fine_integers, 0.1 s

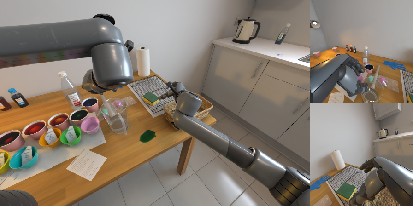R 676 96 174, 40 70 -59, 91 -39 15, 85, tips 17 -4 124, 28 97 125, 6 97 125, -13 40 67. L 471 283 299, 58 9 -81, 3 -100 -8, 31, tips 17 -23 123, 26 -70 125, 6 -70 124, -13 -41 67. Camera 133 21 548, 75 19 -64, 25 -97 0
67550,9598,17394,-20377,-14536,-11500,8527,1696,-436,12394,2820,9744,12509,560,9739,12481,-1310,4023,6689,47127,28303,29864,-29070,-76,-9301,3078,1663,-2299,12329,2566,-7043,12470,560,-7012,12429,-1314,-4072,6681

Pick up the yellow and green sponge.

69638,13109,14945,-21959,-14217,-10353,8541,1706,-443,12405,2813,9763,12506,560,9746,12480,-1311,4020,6729,46213,29691,29930,-28993,-624,-9143,3107,1661,-2310,12330,2614,-7101,12448,560,-7071,12428,-1336,-4039,6613
